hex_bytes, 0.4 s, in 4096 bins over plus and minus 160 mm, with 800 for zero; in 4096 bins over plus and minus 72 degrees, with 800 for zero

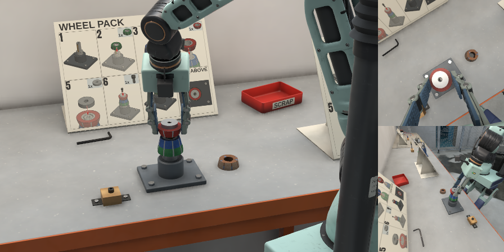R -49 594 1268, 1 94 35, 100 -1 -3, 51. Camera 734, 0 43 90, 100 1 0

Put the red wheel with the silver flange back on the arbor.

7D280086A800800800B37
